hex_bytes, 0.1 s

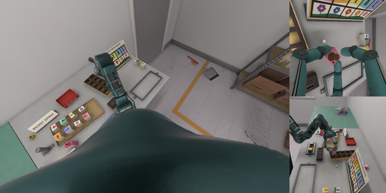R -228 523 469, 10 78 62, 92 -31 24, 29, tips 0 -26 152, 14 8 149, -23 13 152. Base. Camera 678, 0 89 45, 100 0 0

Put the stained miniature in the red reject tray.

800800800800800800E728008008008008008008008008009018068BB
